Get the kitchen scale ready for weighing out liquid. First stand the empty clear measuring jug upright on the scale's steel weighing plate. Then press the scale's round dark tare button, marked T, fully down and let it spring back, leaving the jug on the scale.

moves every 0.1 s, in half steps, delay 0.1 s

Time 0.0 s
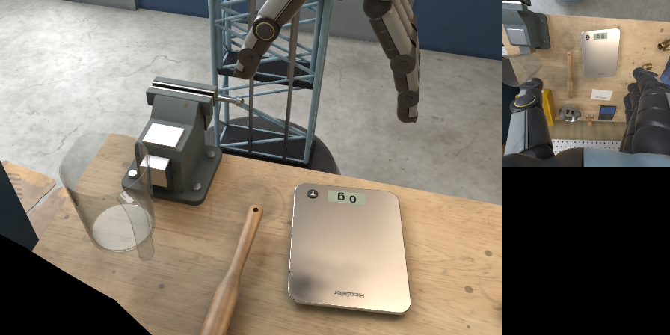C546 R523582365500600501597500476152t500408676i530590678m500590678r470590678e511468470

hold
R490504501500498500500t500503500i500497500m500497500r500497500
R472510503500494500500t500505500i500495500m500495500r500495500
R445522504500484500500
R420532504500476500500t500504500i500496500m500496500r500496500
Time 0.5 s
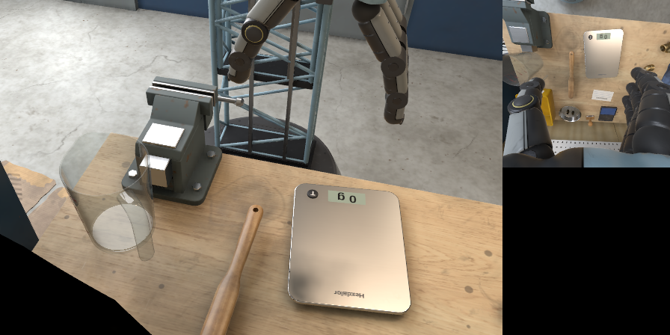C546 R519583365500600501598500480151t500412676i530586678m500586678r470586678e510468470

R405538506500470500500t500503500i500496500m500496500r500496500
R398538504500466500500t500503500
R400538505500462500500t500501500i500500499m500500499r500500499
R405538506500462500500t500508502i500497501m500497501r500497501
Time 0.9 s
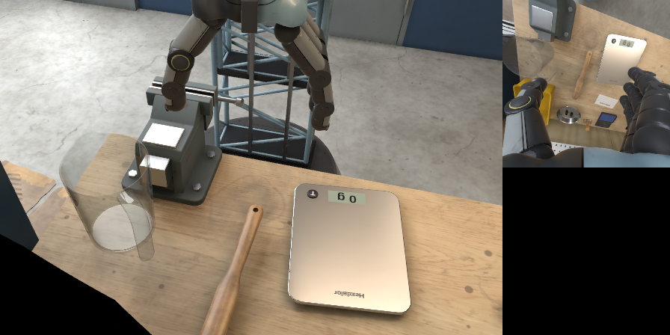C546 R499591366500600501600500504143t500416677i530581679m500581679r470581679e501469468

R406538507499462502500t500501500i500499500m500499500r500499500
R407536505499462502500t500503501i500497501m500497501r500497501
R405538506500462500500t500508502i500495501m500495501r500495501
R400538505500462500500t500500499i500501500m500501500r500501500
